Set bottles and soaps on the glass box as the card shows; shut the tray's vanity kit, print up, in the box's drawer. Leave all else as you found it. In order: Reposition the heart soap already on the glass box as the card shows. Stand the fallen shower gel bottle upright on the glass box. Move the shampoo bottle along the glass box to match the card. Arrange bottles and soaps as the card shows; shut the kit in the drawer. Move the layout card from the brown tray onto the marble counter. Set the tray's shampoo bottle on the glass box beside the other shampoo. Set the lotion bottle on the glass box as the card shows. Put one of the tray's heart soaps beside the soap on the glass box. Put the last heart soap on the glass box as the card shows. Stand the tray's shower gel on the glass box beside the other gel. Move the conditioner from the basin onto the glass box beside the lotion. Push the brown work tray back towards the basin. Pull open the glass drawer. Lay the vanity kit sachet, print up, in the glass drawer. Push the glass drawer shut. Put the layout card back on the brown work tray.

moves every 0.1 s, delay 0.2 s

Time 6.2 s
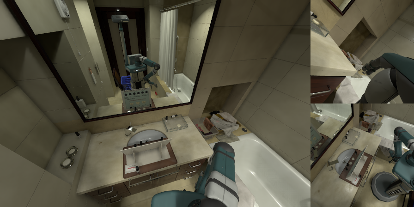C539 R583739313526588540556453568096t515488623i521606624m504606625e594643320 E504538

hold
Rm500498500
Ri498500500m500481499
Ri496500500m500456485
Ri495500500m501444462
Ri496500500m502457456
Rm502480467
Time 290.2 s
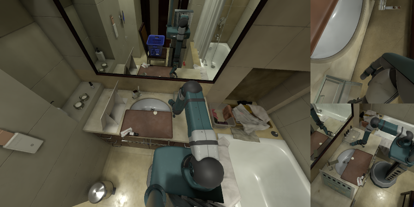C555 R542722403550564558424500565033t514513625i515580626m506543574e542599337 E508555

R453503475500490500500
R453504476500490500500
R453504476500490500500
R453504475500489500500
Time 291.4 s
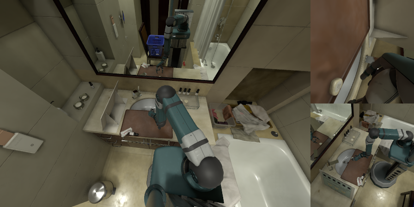C555 R497726379527564572406500535033t514513625i515580626m506543574e512600331 E508555

hold
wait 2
R502505503
R503511507500501500500
R505518510500502500500
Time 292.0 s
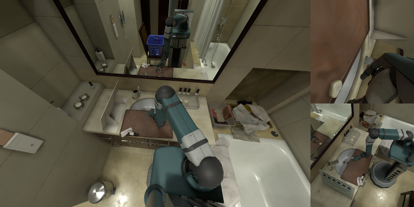C555 R496726379527564572406500535033t515513625i515580626m506543574e512601331 E508555

R506523511500502500500
R505522509500502500500
R503519506t500505500i500495500
R501515502
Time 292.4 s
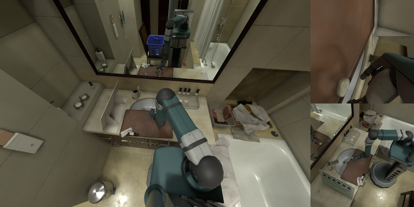C555 R499735384529564571407500537033t515513625i515580626m506543574e514610332 E508555

R500513500t500505500i500494500
R500508500t500505500i500493500
Rt500504500i500493500
Rt500504500i500493500
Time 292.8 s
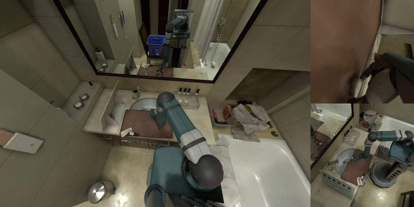C555 R499740384529564571407500538026t515518625i515575626m506543574e514615333 E508555

Rt500500499i500497500
Rt500502499i500496499m500500499
Rm500500498
R500499500t500505500i500495499m500500497
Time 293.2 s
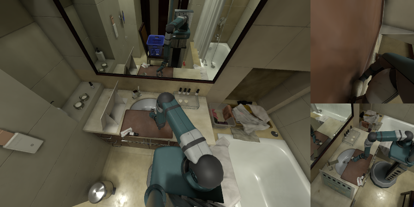C555 R499741384529564571407500538023t515519624i515571626m506543574e514615333 E508555

R501492500t500504500
R503484500500501500500
R514480503500503500500
R527480506500506500500
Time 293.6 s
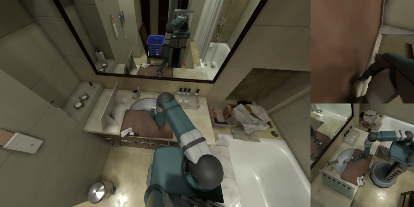C555 R499737384529564571408500538022t515519625i515569626m506543571e514612333 E508555

R540482509500508500500
R547485510500510500500
R551486511500511500500
R552486511500511500500
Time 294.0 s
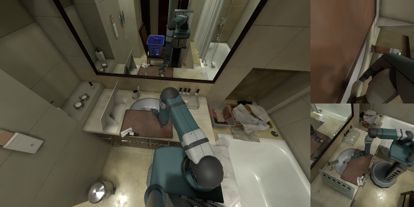C555 R512730387535564568411500546022t515519625i515569626m506543571e523605335 E508555

R553486511500511500500
R553487511500511500500
R553486512500511500500
R553487511500511500500
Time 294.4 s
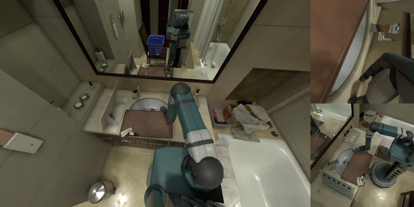C555 R533725391546564561420500560022t515519625i515569626m506543571e536599337 E508555

R553487512500511500500
R553488512500510499500
R553488513500510499500
R553490513500510500500
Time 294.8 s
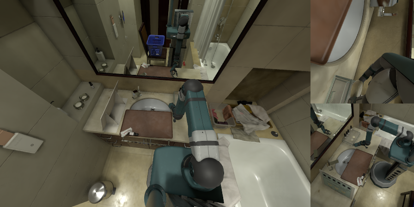C555 R555719396555565553431500572022t515519625i515569626m506543571e550594336 E508555

R553492514500510500500
R552495516500509500500
R551501519500509500500
R547507520500508500500
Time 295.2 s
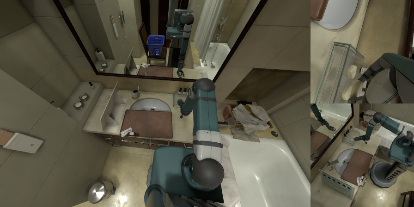C555 R577715401562565545442500581022t515519625i515569626m506543571e561593335 E508555

R539512519500506500500
R529515517501504499500
R518515512
R510514506500501500500
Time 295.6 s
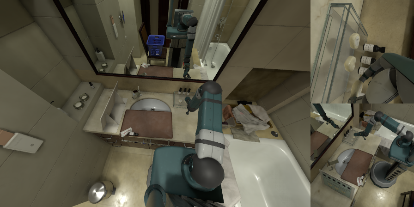C555 R596719409566565538450500587022t515519625i515569626m506543571e569601335 E508555

R504514502
R501513501500501501500
R500507501499502503500
R501501501497504507500
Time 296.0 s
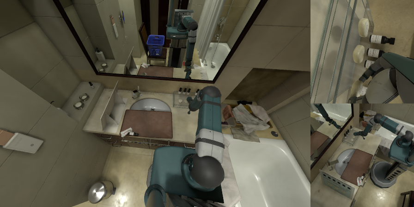C555 R600726412567565537452500588022t515519625i515569626m506543571e570608335 E508555

R501498502494507512500
R501498502493510516500
R501498503493512517500
R502498502494512516500
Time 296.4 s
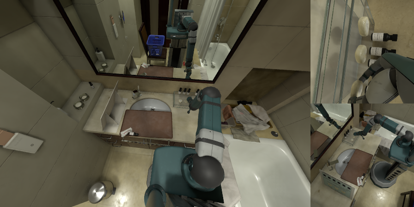C555 R600726412561575528459500591022t514519624i515569626m506543571e571605335 E508555

R501498502495510513500
R501499501497508509500t501503500i501497500
Rt500501500i500499500
Rt500499500i500501500
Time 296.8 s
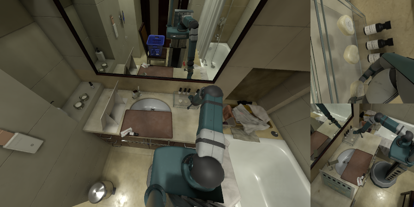C555 R600726413546588512475500597022t515519625i515569626m506543571e572604334 E508555

R500501500500500500500t500497500i500503500
Rt500495500i500506500
Rt500491500i500513500m500500501
Rt500495500i500514499m500500502
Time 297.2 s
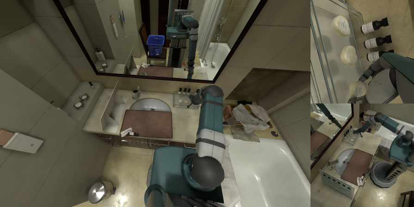C555 R600726413545589511476500597026t514516625i515571626m506543571e572604334 E508555

Rt501499500i501511499
Ri501506499m500500502
Rt501503500i500499500
Ri500496501
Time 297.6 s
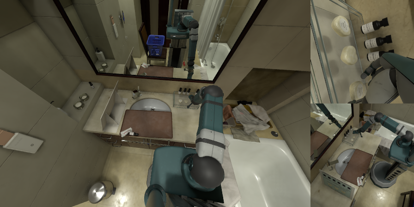C555 R600726413545589511476500597037t514511625i515585625m506543573e572604334 E508555

Ri499495501
Ri500497500
Rt501502500
Ri501498500m500500498
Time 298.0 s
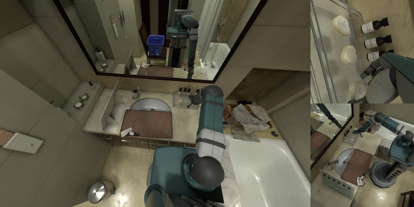C555 R600726413545589511476500597033t514514625i515581625m506543574e572604334 E508555

Rt501503500
Rm500500498
Ri500498500m500500498
Rt501500500
hold
R500500501499503503500m500500501
R501500501499506506500
R503499501499511510500
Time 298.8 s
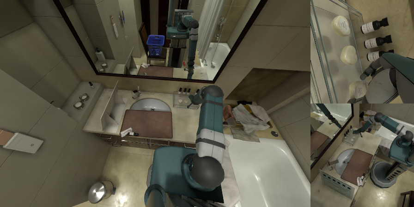C555 R600726413544589510478500597031t515515624i515579626m506543571e572604334 E508555

R503499501498515514500t500499500
R504499501499518516500i500501500
R504500501500520516500t501498500i500502500m500500502
R504500500501520516500
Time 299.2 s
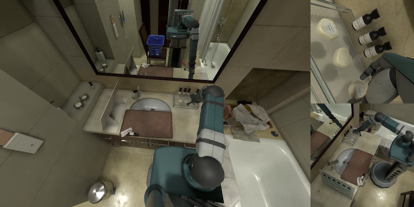C555 R601726413525597500502500600031t514515624i515579626m506543572e573604334 E508555

R502500500501513510500
R501500500
hold
R500500500500500500500
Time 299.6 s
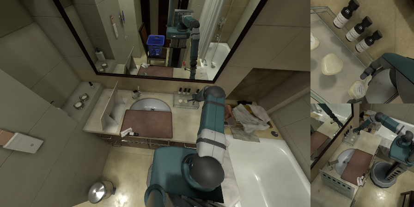C555 R601726413513599498517500599033t515513624i515580626m506543574e574604333 E508555

R502500500502509506500
R504500499505522515500
R504500498506526518500
R503500498506522515500t500503500i500498500
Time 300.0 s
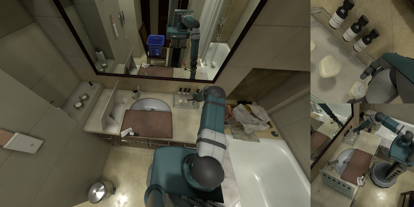C555 R601726413503600500532499595033t515513624i515580626m506543574e575604333 E508555

R503500499505516510500t500505500i500495500
R502500499504511507500t500505500
R501500499502506504500t500505500i500495500
Rt500504500i500494500
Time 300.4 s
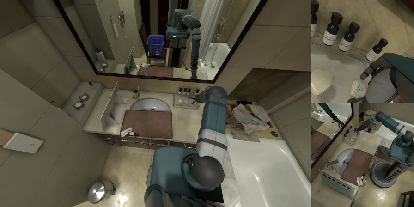C555 R602726412487599509555500584028t515517624i515577626m506543574e577604333 E508555

Rt500504500
Rt500499500i500499500
Rt500502499i500498499m500500499
Rm500500498
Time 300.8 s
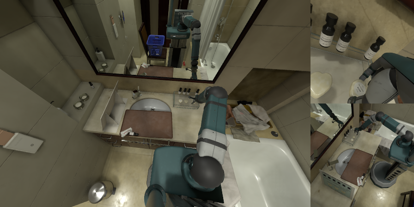C555 R602726412486599509556500583024t516519625i515574626m506543574e577604333 E508555

Rt500504499i500496499
R500500500500498498500m500500498
R500500501498494496500i500497500
R498500501496489493500
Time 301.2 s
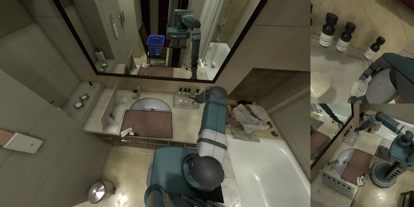C555 R602726412486599509555500583023t516520624i515573625m506543572e577604333 E508555

R497500502495485490500
R497500502495481488500
R497500502495479486500
R496500501495478485500
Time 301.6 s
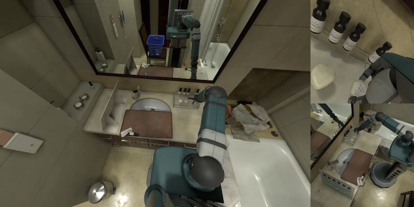C555 R601726413499600501537499593023t516520624i515573625m506543571e576604333 E508555

R496500501497478485500
R496501500498479484500
R496501500499479483500
R496501499501479483500
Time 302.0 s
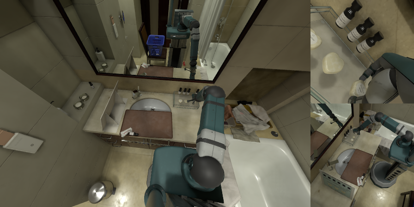C555 R601726413525597500502499600022t516520624i515573625m506543571e574604334 E508555

R496502499502480482500
R497502499503482482500
R497502499504484483500
R497502499504488486500
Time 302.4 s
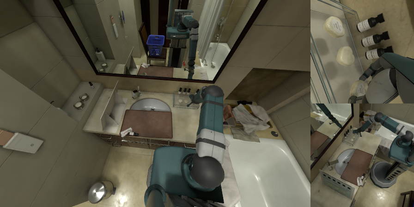C555 R600726413547587513473500596022t515520624i515573625m506543571e572604334 E508555

R498502499503491490500
R499501499502495494500t500501500i500499500
Rt500499500i500501500
Rt500497500i500503500
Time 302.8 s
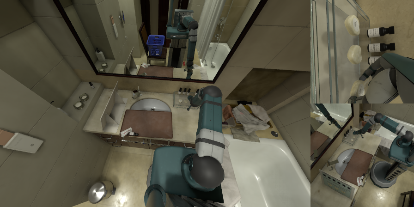C555 R600726413556580522463500593022t515520624i515573625m506543571e571605335 E508555

Rt500495500i500505500
Rt500494500i500507500m500500501
Ri500505500m500500502
Rm500500503
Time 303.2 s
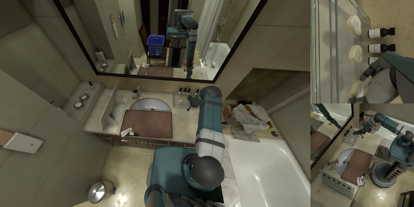C555 R600726413556579522463500593029t515516624i515577625m506543571e571605335 E508555

hold
hold
R498492499
R495484497500501502500
R483480492501503506500
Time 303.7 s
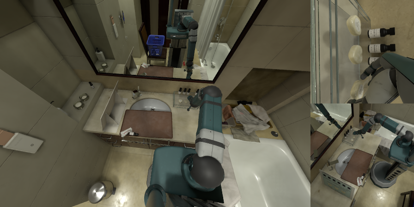C555 R600726413556580522463500593033t515514624i515580625m506543574e571604335 E508555

R471481486502504510500
R461483482502506513500
R456486479501506514500
R454487478501506515500
